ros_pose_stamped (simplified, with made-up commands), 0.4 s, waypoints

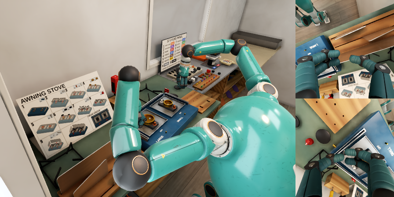R 516 -126 158, 6 3 -100, -88 48 -4, 0, tips 0 -10 130, 12 8 131, -12 7 130. L 331 391 224, 0 0 -100, 25 97 0, 20, tips 0 19 129, 12 -18 131, -12 -18 131. Base. Camera -137 725 752, 62 -56 -55, -64 -76 5
right_pose: {position: {x: 0.5161, y: -0.1256, z: 0.1576}, orientation: {x: -0.512, y: 0.858, z: -0.002, w: 0.032}}
right_gripper: {position: 0.0000}
right_thumb: {thumb_x: 0.0000, thumb_y: -0.0097, thumb_z: 0.1298}
right_index: {index_x: 0.0115, index_y: 0.0078, index_z: 0.1313}
right_middle: {middle_x: -0.0115, middle_y: 0.0070, middle_z: 0.1298}
left_pose: {position: {x: 0.3305, y: 0.3913, z: 0.2243}, orientation: {x: 0.127, y: 0.992, z: -0.001, w: 0.001}}
left_gripper: {position: 0.0204}
left_thumb: {thumb_x: 0.0000, thumb_y: 0.0192, thumb_z: 0.1293}
left_index: {index_x: 0.0115, index_y: -0.0184, index_z: 0.1307}
left_middle: {middle_x: -0.0115, middle_y: -0.0182, middle_z: 0.1308}
base: {forward: 0.0000, left: 0.0000, turn_left: 0.000}

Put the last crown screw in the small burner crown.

right_pose: {position: {x: 0.5117, y: -0.0796, z: 0.1519}, orientation: {x: -0.445, y: 0.895, z: -0.006, w: 0.043}}
right_gripper: {position: 0.0003}
right_thumb: {thumb_x: 0.0000, thumb_y: -0.0084, thumb_z: 0.1286}
right_index: {index_x: 0.0115, index_y: 0.0061, index_z: 0.1299}
right_middle: {middle_x: -0.0115, middle_y: 0.0068, middle_z: 0.1297}
left_pose: {position: {x: 0.3306, y: 0.3913, z: 0.2243}, orientation: {x: 0.127, y: 0.992, z: -0.001, w: 0.001}}
left_gripper: {position: 0.0205}
left_thumb: {thumb_x: 0.0000, thumb_y: 0.0190, thumb_z: 0.1294}
left_index: {index_x: 0.0115, index_y: -0.0185, index_z: 0.1306}
left_middle: {middle_x: -0.0115, middle_y: -0.0187, middle_z: 0.1312}
